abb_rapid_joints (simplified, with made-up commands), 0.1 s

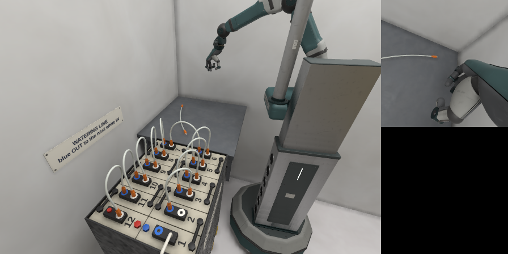R joints -66 26 91 46 10, 269 510 1151, -24 -28 -93, 50 79 -36, 18, tips 17 24 106, 17 70 107, 6 44 74. Torso joints 744. Base. Camera -910 399 1479, 82 19 -54, 22 -98 -1
MoveAbsJ [-65.6,26.2,91.2,46.4,9.7], v10, fine, tool0;
g_MoveTo 17.7;
Set_thumb [17.1,24.1,106.4];
Set_index [16.9,69.8,107.4];
Set_middle [6.5,43.7,74.3];
Set_torso [744.5];
Set_base [0.0,0.0,0.0];

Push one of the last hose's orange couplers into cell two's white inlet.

MoveAbsJ [-65.7,27.1,90.7,45.6,9.0], v40, fine, tool0;
g_MoveTo 16.7;
Set_thumb [17.1,25.2,105.9];
Set_index [16.9,68.3,106.9];
Set_middle [6.5,43.7,74.4];
